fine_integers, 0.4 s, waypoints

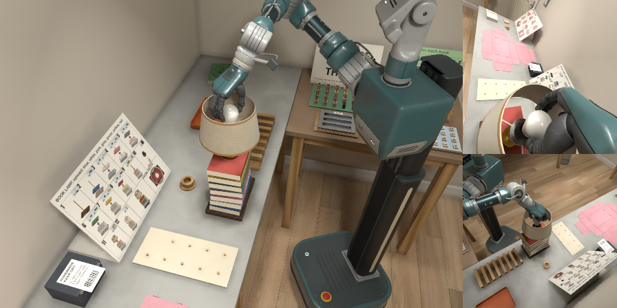R 495 -116 396, -2 2 -100, 94 35 -1, 50, tips 15 14 125, 23 78 126, 7 80 126, -10 42 59, -22 40 53. Base. Camera 690 728 1054, -16 -70 -69, -97 24 -1
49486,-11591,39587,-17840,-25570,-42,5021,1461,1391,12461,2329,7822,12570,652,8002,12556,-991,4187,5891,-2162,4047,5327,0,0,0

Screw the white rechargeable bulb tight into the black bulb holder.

49657,-11677,39453,-27135,-15639,125,3549,1671,2029,12424,2321,7557,12533,656,7688,12518,-1044,4230,5825,-2124,4057,5307,-4,-7,-2
